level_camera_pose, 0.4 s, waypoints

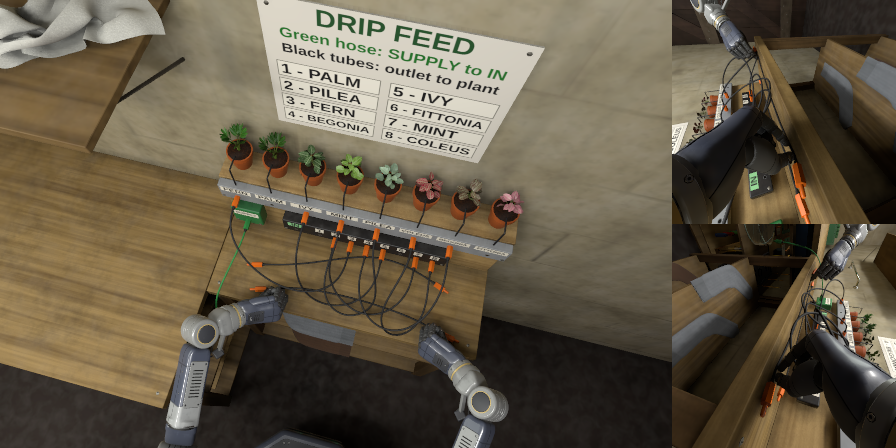R 257 1190 192, 20 61 77, -97 0 25, 0, tips 15 39 124, 16 55 125, 6 44 72, -10 41 64, -22 39 58. L -150 1191 289, 20 61 77, -97 1 24, 1, tips 13 -35 125, 16 -59 125, 6 -44 74, -10 -40 66, -22 -39 60. Base. Camera 1985, 1 93 38, 100 -1 0
R564798298520561577403500525000t500500500i500500500m500500500r500500500l500500500 L462798322520561577403501524001t500500500i500500500m500500500r500500500l500500500 B500500500

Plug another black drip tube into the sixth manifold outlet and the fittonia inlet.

R563797294520561577403500525000t500499500i500501500m500500501r500500501 L461796319520561576403501524003t504501500i500499500r500501500l500501500
